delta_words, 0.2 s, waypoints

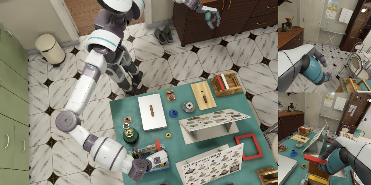R 33 1346 178, 4 94 33, 98 -9 15, 0, tips 31 43 154, 31 78 158, 8 43 95. L 479 1320 1103, 31 71 -63, -90 2 -43, 6, tips 29 -36 154, 30 -81 155, 7 -43 95. Base. Camera 1661, -6 92 39, 100 7 0

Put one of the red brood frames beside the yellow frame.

R left 16 down 40 near 15 tipaway 0t502516495i499486496m500499500 L right 0 open 1t500500500m500500501 B500500500
